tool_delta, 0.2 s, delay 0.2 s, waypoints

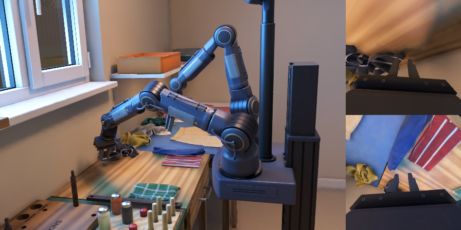R -38 441 1614, -25 97 6, 33 15 -93, 25. L -347 547 1527, -28 89 36, -79 0 -61, 24. Base. Camera 1353, -1 23 97, 100 4 0

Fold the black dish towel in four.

R501500500499501502500 L495499510 B500500500
